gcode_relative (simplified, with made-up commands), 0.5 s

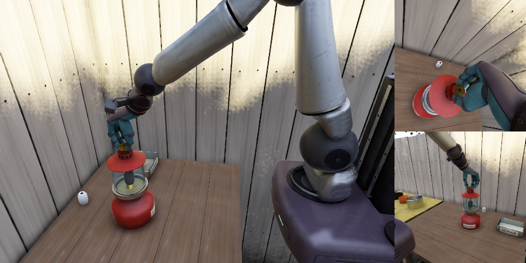R 577 -98 1097, -1 0 -100, 89 -45 -1, 21, tips 15 30 123, 21 66 125, 4 67 125, -13 61 122, -27 64 110. Base. Camera 311 483 1457, 8 -88 -46, -100 -9 1

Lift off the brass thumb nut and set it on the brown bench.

G91 G1 X-1.5 Y-1.1 Z0.1 A-0.1 B-0.1 C33.4 S6.3
M100 (thumb) 0.3 2.1 -0.9
M100 (index) 0.5 0.0 0.0
M100 (middle) -0.1 -0.2 0.5
